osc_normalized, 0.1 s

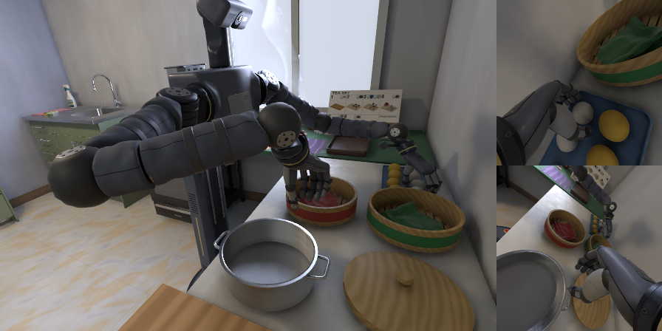R 416 -220 221, 0 0 -100, 8 100 0, 35, tips 15 22 124, 21 72 125, 4 72 125, -12 73 122, -28 74 109. L 641 313 28, 6 -4 -100, -85 52 -7, 61, tips 15 -10 124, 21 -85 125, 4 -86 125, -13 -86 122, -27 -88 109. Base. Camera 609 -677 521, -54 75 -39, 83 55 -8

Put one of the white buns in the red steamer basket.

[0.000, 0.000, 0.000, 0.000, 0.000, 0.000, 0.27, 0.000, 0.000, 0.000, 0.000, 0.000, 0.000, 0.000, 0.000, 0.000, 0.000, 0.000, 0.000, 0.000, 0.000, 0.000, 0.000, 0.000, 0.000, 0.000, 0.000, 0.000, -0.29, 0.000, 0.000, 0.000, 0.000, 0.000, 0.000, 0.000, 0.000, 0.000, 0.000, 0.000, 0.000, 0.000, 0.000, 0.000, 0.000, 0.000, 0.000]
